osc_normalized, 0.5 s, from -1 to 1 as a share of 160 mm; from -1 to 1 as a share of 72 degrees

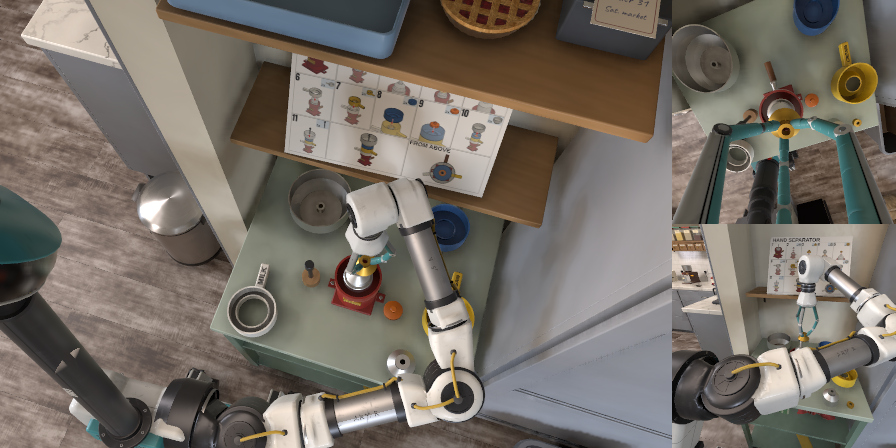R 493 -344 260, 1 0 -100, -80 -60 0, 18, tips 0 -13 198, 15 9 199, -13 8 199. Base. Camera 84 -379 1474, 37 9 -93, 23 -97 0

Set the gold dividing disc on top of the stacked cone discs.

[-0.002, 0.025, -0.038, 0.000, 0.000, 0.000, 0.97, 0.000, -0.005, 0.006, 0.000, 0.000, 0.000, 0.002, 0.005, 0.000, 0.000, 0.000, 0.000]
